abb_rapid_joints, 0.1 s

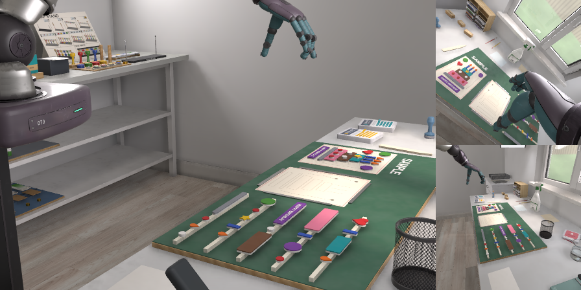R joints -73 41 -42 77 1 43 45, 530 403 1059, 0 0 -100, 100 0 0, 92, tips 15 -12 123, 19 106 124, 4 85 123, -13 91 123, -28 98 105. Torso joints 692. Camera 871 -883 1216, -36 89 -28, 93 37 -1
MoveAbsJ [-73.1,40.7,-41.8,76.9,0.6,42.5,45.1], vmax, fine, tool0;
g_MoveTo 92.4;
Set_thumb [15.0,-12.0,123.1];
Set_index [19.3,105.5,124.2];
Set_middle [3.7,85.3,123.1];
Set_ring [-12.7,91.4,122.5];
Set_little [-27.7,98.4,105.1];
Set_torso [692.1];

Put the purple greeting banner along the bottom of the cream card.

g_MoveTo 71.1;
Set_index [15.7,105.6,124.2];
Set_middle [5.7,43.3,79.0];
Set_ring [-9.7,39.4,69.5];
Set_little [-20.7,36.4,73.1];
